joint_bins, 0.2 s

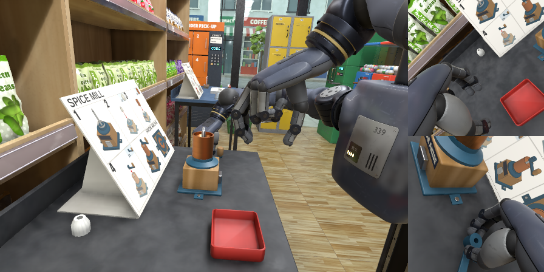R joints 57 82 -56 123 84 -56 4, 457 -294 861, 0 0 -100, 81 58 0, 16, tips 15 30 124, 24 60 125, 6 63 126, -10 43 56, -22 42 51. L joints 113 50 -68 128 -88 96 -115, 404 140 1081, 1 0 -100, -97 25 -1, 46, tips 15 -16 124, 24 -77 125, 6 -78 125, -10 -40 66, -21 -39 59. Torso joints 566. Base. Camera 539 512 1198, -8 -95 -31, -100 7 4

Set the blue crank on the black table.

128 128 128 128 128 128 128 51 128 123 129 128 131 129 128 132 129 128 128 128 128 128 128 128 128 128 128 128 128 128 123 128 128 128 128 128 128 128 128 128 128 128 128 128 128 128 128 128 128 128
